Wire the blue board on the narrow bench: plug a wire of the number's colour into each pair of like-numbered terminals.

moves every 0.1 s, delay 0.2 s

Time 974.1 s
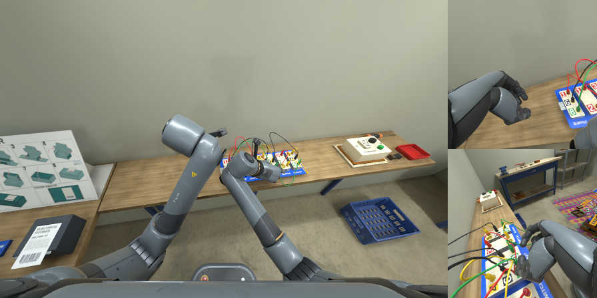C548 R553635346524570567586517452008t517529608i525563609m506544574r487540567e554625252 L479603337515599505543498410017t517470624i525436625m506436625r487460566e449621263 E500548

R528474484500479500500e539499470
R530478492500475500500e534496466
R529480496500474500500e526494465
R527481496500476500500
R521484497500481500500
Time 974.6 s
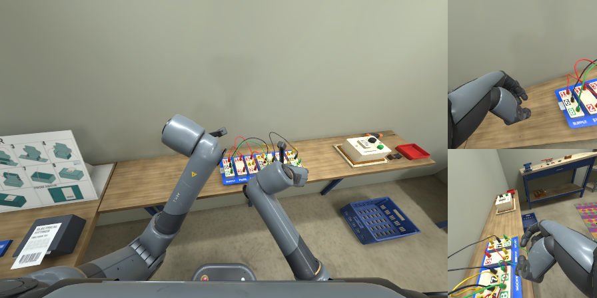C548 R565621336499570572597517485008t517529608i525563609m506544575r487540567e570625236 L479602338515599505543498410017t517470624i525436625m506436625r487460566e449621263 E500548

R515489498500487500500
R508495499500494500500
hold
hold
hold
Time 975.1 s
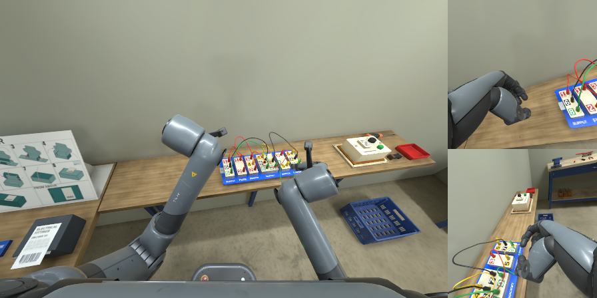C548 R573615335480570569598518510008t517529608i525563609m506544575r487540567e579622225 L479602338515599505543499410017t517470624i525436625m506436625r487460566e449621263 E500548

R505495501500497500500
R512490503500493500500
R519484505500489500500
R523478507500486500500e499501506
R526474508500485500500e460514521
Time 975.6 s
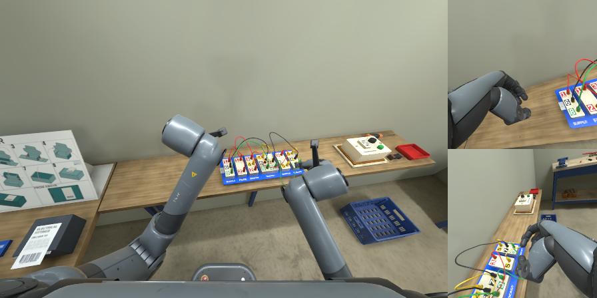C548 R576612336476570567597518516008t517529608i525563609m506544575r487540567e582621225 L479602338515599505543499410017t517470624i525436625m506436625r487460566e449621263 E500548

R526475507500485500500e444517536
R524478507500484500500e480507535
R524477507500484499500e524496525
R524479505500487499500e533492519
R519484503500490500500
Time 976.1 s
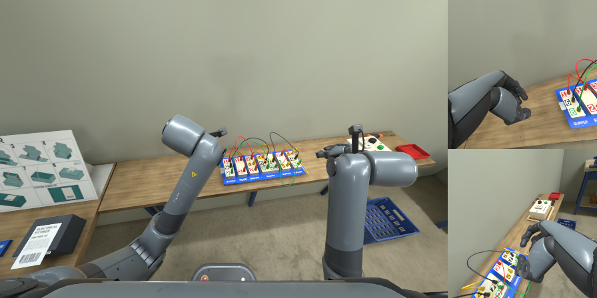C548 R589599340457570558588518544008t517529608i525563609m506544575r487540567e571625236 L479603337515599505543498410017t517470624i525436625m506436625r487460566e450621263 E500548

R509490502500494500500
R501495502
R499499501
hold
hold
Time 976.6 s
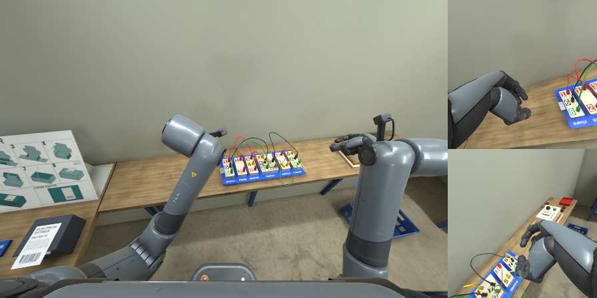C548 R594593341451570552582517555008t517529608i525563609m506544575r487540567e580623244 L479603337515599505543499410017t517470624i525436625m506436625r487460566e449621263 E500548

hold
hold
hold
hold
hold
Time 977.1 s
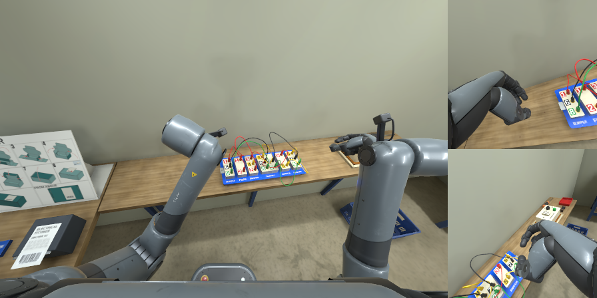C548 R594593341451570552582517555008t517529608i525563609m506544575r487540567e580623244 L479602338515599505543499410017t517470624i525436625m506436625r487460566e449621263 E500548

hold
hold
hold
hold
hold
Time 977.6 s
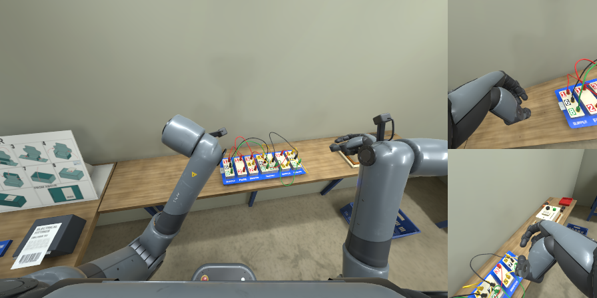C548 R594593341451570552582517555008t517529608i525563609m506544575r487540567e580623244 L479602338515599505543499410017t517470624i525436625m506436625r487460566e449621263 E500548

hold
hold
hold
hold
hold
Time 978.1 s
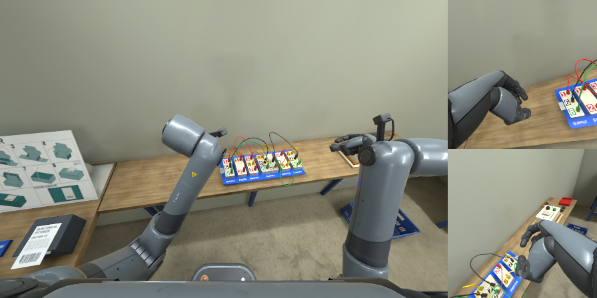C548 R594593341451570552582517555008t517529608i525563609m506544575r487540567e580623244 L479602338515599505543499410017t517470624i525436625m506436625r487460566e449621263 E500548

done
